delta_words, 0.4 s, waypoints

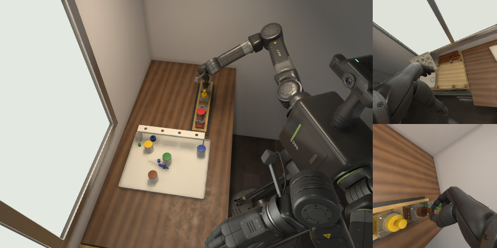R 113 992 1105, 27 94 20, -59 -1 81, 2, tips 15 34 124, 18 57 126, 7 45 63, -10 43 56, -22 42 51. L 105 594 140, 0 100 0, 96 0 28, 96, tips 15 12 123, 21 -106 124, 4 -106 125, -13 -107 122, -28 -104 102. Base. Camera 1154, 0 79 61, 100 0 0

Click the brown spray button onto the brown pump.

R right 1 down 2 close 2t504524490i502476489r500500499l500500500 L right 0 tipaway 0 B500500500
